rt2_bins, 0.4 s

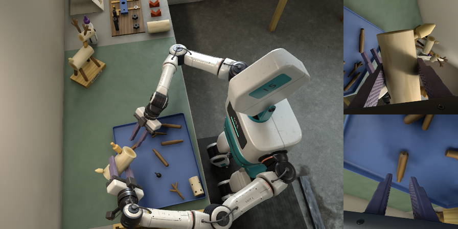R 583 -98 62, 55 32 -77, -50 87 0, 34. L 648 56 252, 11 -87 -48, 64 -31 70, 62. Base. Camera 510 427 1324, -9 -44 -89, -97 23 -1

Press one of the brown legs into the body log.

0 139 134 103 128 128 128 187 128 128 128 128 128 128 151 128 128 128
